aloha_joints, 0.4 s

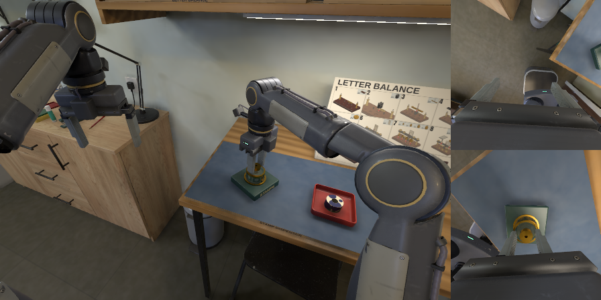R joints -15 36 14 61 -26 93 -16, 530 -107 90, 0 0 -100, 69 -73 0, 38. L joints -14 20 2 50 -22 115 7, 453 248 236, 0 0 -100, 0 -100 0, 110. Torso joints 315. Base. Camera 60 -2 498, 80 -2 -60, -3 -100 0
[-0.248, 0.340, 0.031, 0.871, -0.383, 2.001, 0.129, 1.00, -0.256, 0.624, 0.239, 1.062, -0.450, 1.632, -0.287, 0.35, 0.315, 0.000, 0.000, 0.000]

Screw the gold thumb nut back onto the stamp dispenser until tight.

[-0.248, 0.341, 0.031, 0.871, -0.383, 2.001, 0.129, 1.00, -0.172, 0.637, 0.403, 1.066, -0.542, 1.655, -1.175, 0.35, 0.315, 0.000, 0.000, 0.000]
